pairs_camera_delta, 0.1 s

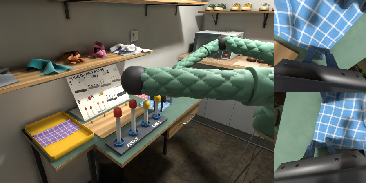R 233 74 1342, -7 99 8, -98 -8 19, 35. L 147 124 1242, 0 91 42, 96 12 -26, 35. Base. Camera 645, 0 -91 -42

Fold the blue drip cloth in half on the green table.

R: position x=+1 y=+4 z=+1 grip=-6 | L: position x=+0 y=+1 z=+0 rotation rx=-0.1 ry=+0.0 rz=-0.1 grip=-6 | base forward=+0 left=+0 turn_left=+0.0
